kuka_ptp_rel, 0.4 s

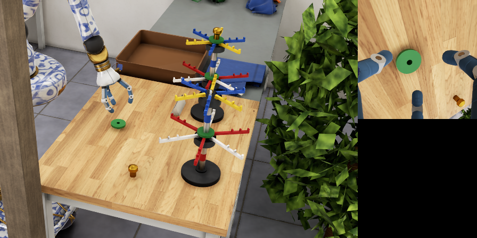R joints -3 25 5 137 55 -10 -8, 469 26 93, 41 -6 -91, 68 -65 35, 78, tips 0 -47 147, 40 24 147, -41 23 147. Torso joints 588. Base. Camera 1071 -1540 1132, -19 82 -55, 96 27 7

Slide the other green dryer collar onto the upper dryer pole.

PTP_REL {A1 -25.06, A2 9.52, A3 -35.63, A4 -14.67, A5 -13.77, A6 34.58, A7 9.99}
GRIP(77.5)
